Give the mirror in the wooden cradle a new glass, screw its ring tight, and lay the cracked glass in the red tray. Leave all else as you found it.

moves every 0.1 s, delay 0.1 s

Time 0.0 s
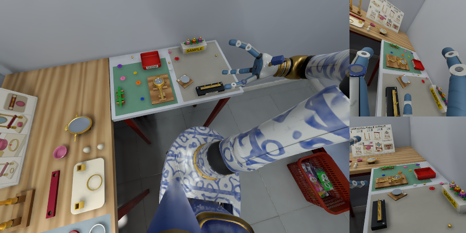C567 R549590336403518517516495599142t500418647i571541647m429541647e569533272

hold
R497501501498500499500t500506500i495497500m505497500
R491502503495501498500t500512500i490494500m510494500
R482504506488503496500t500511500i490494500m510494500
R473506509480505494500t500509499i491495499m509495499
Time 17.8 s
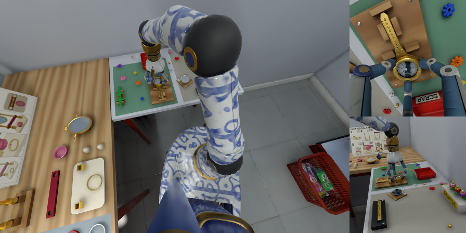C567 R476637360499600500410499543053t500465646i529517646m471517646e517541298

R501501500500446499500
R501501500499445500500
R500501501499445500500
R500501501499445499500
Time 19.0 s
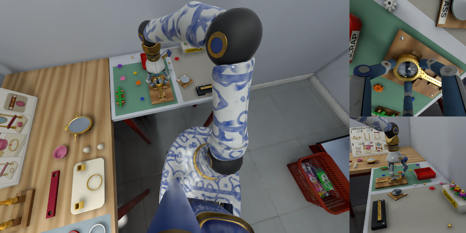C567 R476637360500600500535500406053t500465646i529517646m471518646e527543305

R500502500500471500500e528513522
R499501500500484501500e525513520
R499500500
R499498500e507504506
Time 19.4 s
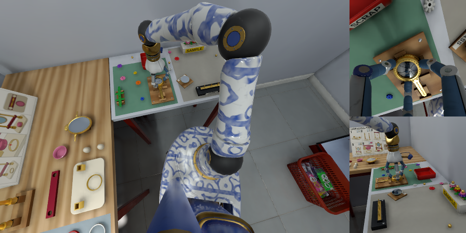C567 R476637360500600500574500433053t500465646i529517646m471518646e537547313

R499496500e506503504
R499494500e505502502
R499492500e504501501
R500493500e503501501
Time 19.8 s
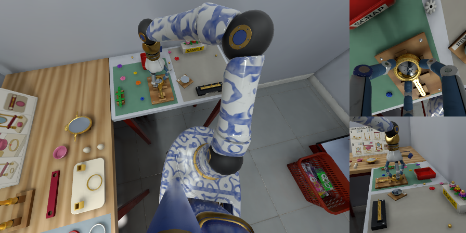C567 R476636360500600500574500433053t500465646i529517647m472518646e539548314

Re502500501
hold
hold
hold
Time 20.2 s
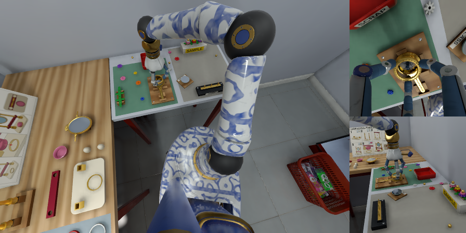C567 R476634360500600500574500433053t500465646i529517647m471518646e540548314

R501493500500501500500
R503487502500504500500
R513483510500510500500
R524483520500515500500
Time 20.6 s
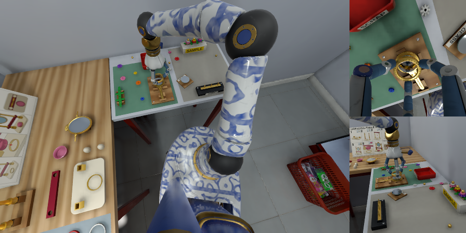C567 R479630362500600500569500427053t500465646i529517647m471518646e541547313

R535488528500521499500
R541495533500527499500i478489491
R543499534500530500500
R543500534501530500500
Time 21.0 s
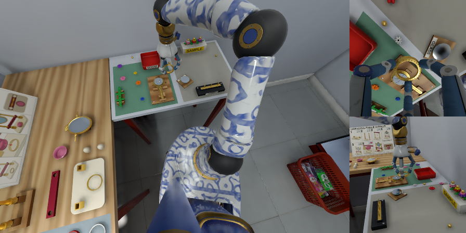C567 R495626375500600499537500407053t500465646i529517646m471518646e545548313

R542504533501528499500
R540509531500526499500
R532518525500521499500
R522525518501515500500
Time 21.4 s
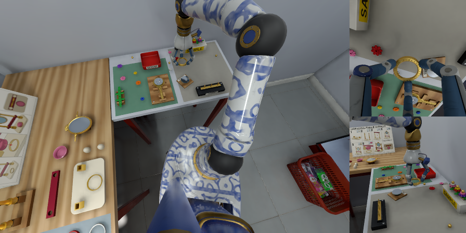C567 R512631388500600499499499400053t500465646i529517646m471518646e549553318

R512527510501508500500
R505524504
R501517500
R499510499
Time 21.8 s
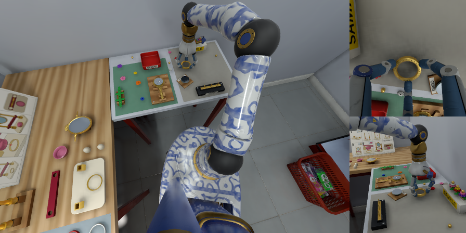C567 R515641391500600500492500400053t500465646i529517646m471518646e550556321

R500506500
R500503500
R500501500
R500501500
hold
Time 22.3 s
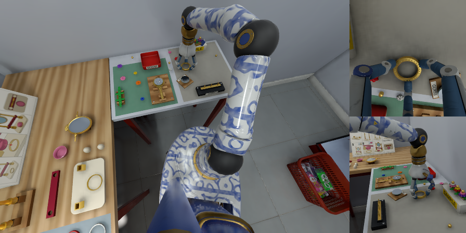C567 R515642392500600500492500400053t500465646i529517646m471518646e550557322

hold
Rt500508498i489495497m511493497
Rt500501500i500500501m501500500
R500500500t500499500i501500500m499500500
R500498500t500499500i501501500m499501500
R500493500t500498500i501501500m499501500
R500487500t500497500i502501500m498501500
R500478500t500492500i508504500m493503500
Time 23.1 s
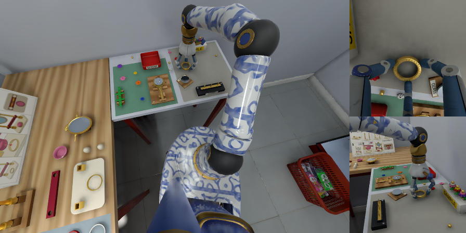C567 R515640391500600500492500400058t500462647i531518647m469519646e550556321

R500472500t500494500i507504500
R500475500
R500483500
R500491500
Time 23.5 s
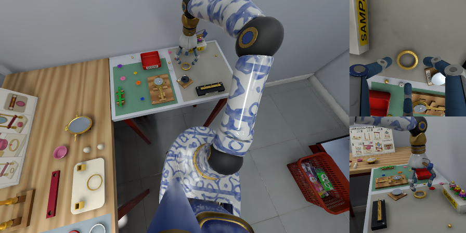C567 R515629391500600500492500400072t500456646i538522647m463522646e550553319

hold
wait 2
Rt500498501i501501500m498501501
Rt500489503i509505502m490505503
Rt500477503i521512502m478512503
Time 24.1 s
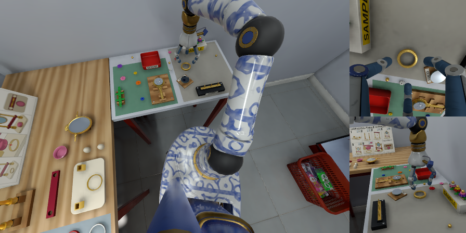C567 R515629391500600500492500400073t500456647i538522647m462522646e549553319

Rt500472501i528516500m472516500
Rt500476498i524514498m476514497
Rt500485497
Rt500490497
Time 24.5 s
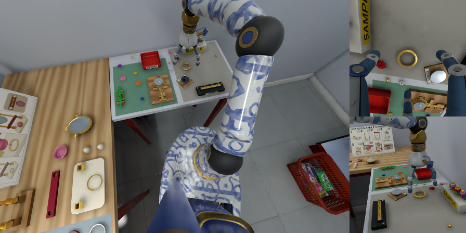C567 R515629391500600500492500400133t500427649i565538648m435537649e549553319

Ri502501499
Rt500498499
hold
R499500499500501500500t500510500i496497500m505497500
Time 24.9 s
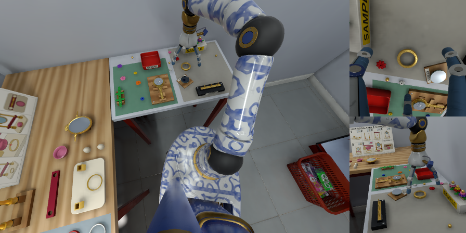C567 R515629391500600500492500400142t500417646i571541647m429541647e549553319

R497500497500502500500t500513500i491494500m510494500
R492499493500504500500t500512500i490494500m510494500
R487499489500507500500t500508500i491495500m510494500
R481498484500510500500t500506500i491495500m510494500
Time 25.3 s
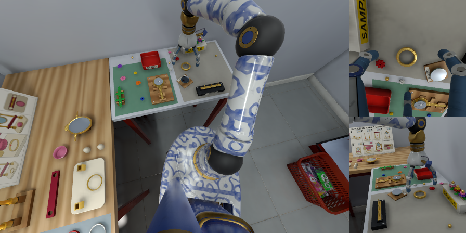C567 R513629390500600500489500401126t500430646i562536647m438536647e549552318

R476498479500512500500t500505500i491495500m510494500
R472498475500514500500t500505500i491495500m510494500
R469498474500516500500t500506500i491495500m510494500
R468497473500517500500t500507500i491495500m510494500
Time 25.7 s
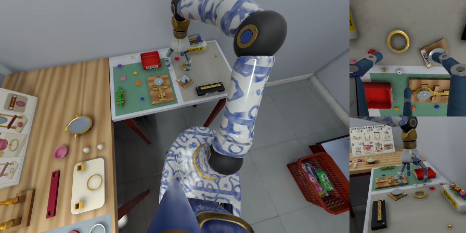C567 R502628380500600500468500405102t500438647i551529647m451528647e543546312

R467497473500516500500t500508500i490495500m510494499
R468498473500516500500t500508500i490495498m510494494
R469499473500516500500t500508500i490494494m510494491
R471501475500515500500t500508500i490494491m505497494
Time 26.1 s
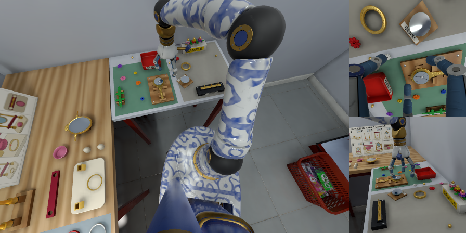C567 R487627368500600500446501416077t500447647i539523646m464520644e536542306

R475504479499513500500t500510497i495497494m503499495
R481508484499511501500t500512492i497498495m501500498
R488511490500509501500t500509496i497498499m504498498
R494511494500506500500t500510501i487492494m513493495
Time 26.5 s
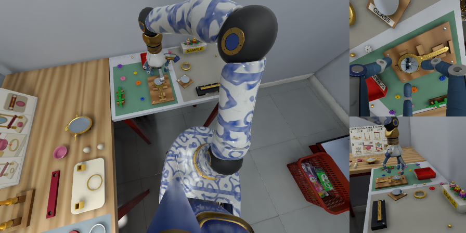C567 R478630359500600500431500428059t500461642i531518638m469518637e532542304

R497509498500504500500t500501498i500500499m499500500
R500505500t500504496i498499499m502499499
R501502500t500498496i505503500m495503500
Rt500499497i504503501m496502501
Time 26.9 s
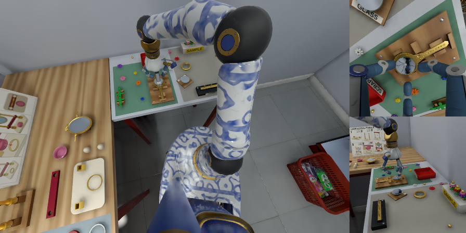C567 R477633358500600500427500431049t500465640i527515636m473516636e531542305

hold
hold
R500502500
R500506500
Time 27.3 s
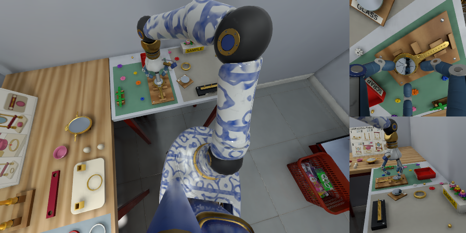C567 R477633358500600500427500431055t500464637i531518637m469518637e531542305

R501510500
R501512500
R500511500
R500510500
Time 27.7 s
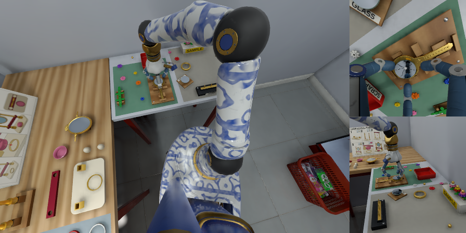C567 R477637358500600500427500431055t500464637i531518637m469518637e531543306

R500507500
R500504500
hold
hold
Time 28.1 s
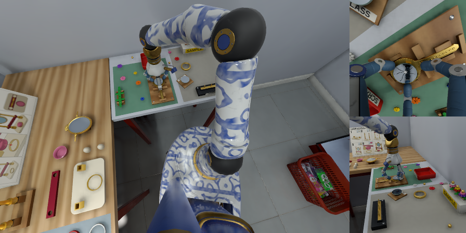C567 R477641358500600500427500431055t500464637i531518637m469518637e530544308

R500501500t500502498i498498497m503499497
Rt500506496i496497496m504498496
R500501500i496497496m504498496
R500501500t500503497i496498498m504498498
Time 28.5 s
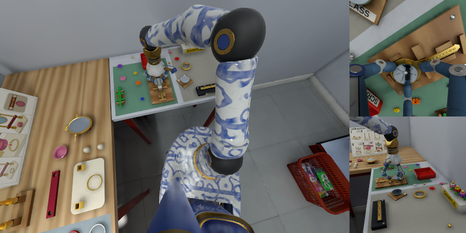C567 R477641358500600500427500431048t500469634i527516633m472516634e530544308

R500501499t500496502i497498499m499500500
R500501499i495497500
hold
Ri496498500
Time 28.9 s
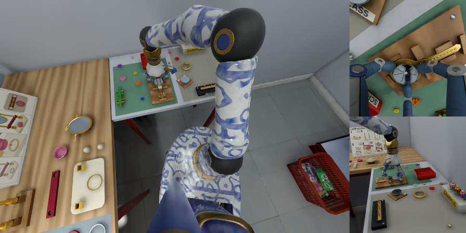C567 R477641358500600500427500431047t500466635i524514633m472516633e530544308

Ri495498500
Ri495497500
Rt500502500i499499500m501500500
Rt500505497i497498497m504498498
Rm505498498
hold
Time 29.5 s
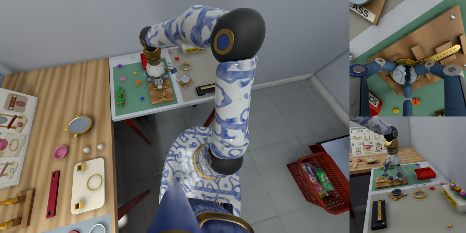C567 R477641358500600500427500431043t500467634i520512632m472516633e530544308

Ri497498499
R500499500m504497498
R500498500
R500495500
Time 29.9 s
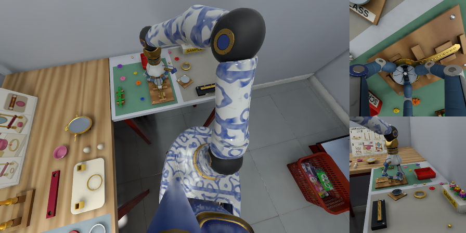C567 R477641358500600500427500431042t500468633i520512632m473516632e530544308

R501493500
R501491500
R500488500
R500487500
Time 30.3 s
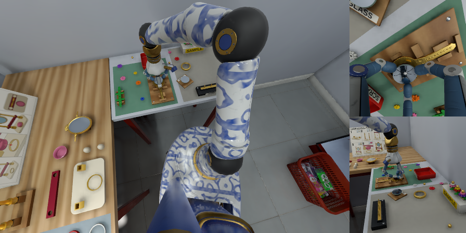C567 R477637358500600500427500431042t500468633i520512632m473516632e531543306

R500487500
R500492501
R500497500
hold
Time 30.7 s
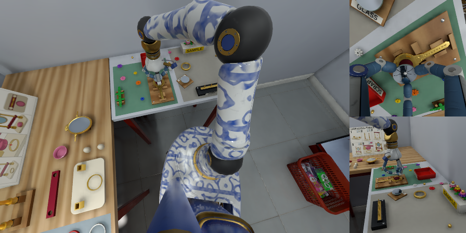C567 R477634358500600500427500431042t500468633i520512632m473516632e531542305

hold
R500496500501505501500i496498498m504498499
R500491502501511502500
R497487508501521503500
R493486516502531505500
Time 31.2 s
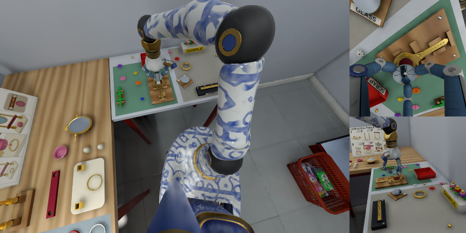C567 R477632359499600501422500437041t500468633i519512632m473516633e531541304

R489489524502539507500
R487493530501544508500
R485498533500545509500
R485500534500546510500
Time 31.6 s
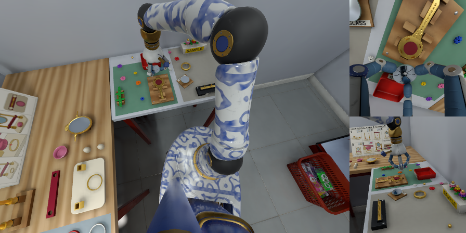C567 R472627368491599505401492488041t500468633i519512632m473516633e529543306

R485500533498546511500
R485501534497546512500
R485502534496545512500
R485501534495545513500
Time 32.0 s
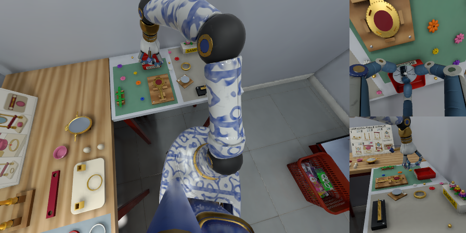C567 R465627383481598511419478554041t500468633i519512632m473516633e523549312

R485501533495543513500
R486501531494541513500
R488501527494535512500i496498497m505499497
R490501521495528510500
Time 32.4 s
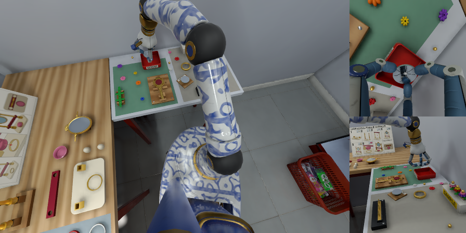C567 R457627399471594517480476595041t500468633i519512632m473516633e517559320

R494501514497519507500
R496501508498511505500
R498500504499505503500
hold
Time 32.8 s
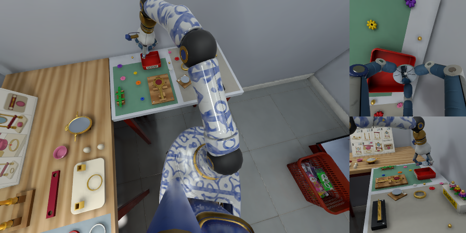C567 R455628404467592520506481598042t500468633i520512632m473516632e515562322

R501499500501500500500
hold
hold
R501505500
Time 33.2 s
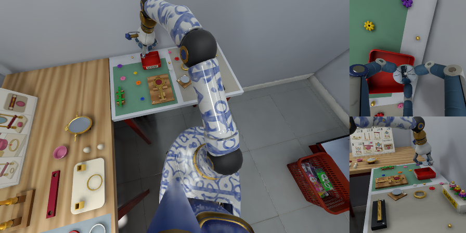C567 R455627405466592521507480598042t500468633i520512632m473516632e515562321

R502510499
R502517499500501500500
R502522499
R502523499
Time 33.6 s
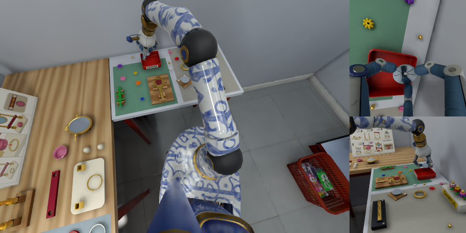C567 R455633405467592521507480598042t500468633i519512632m474517632e516562322

R501519499
R500513500
R500507500i495499498m504497498
R501504500
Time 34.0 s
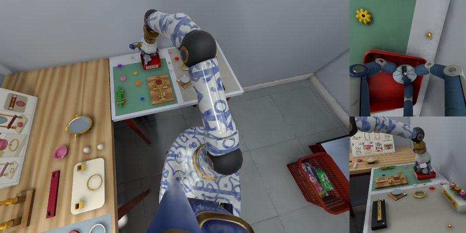C567 R456640404467592521508480598042t500468633i519512632m474517632e516563323

R501502500
R500502500
hold
hold
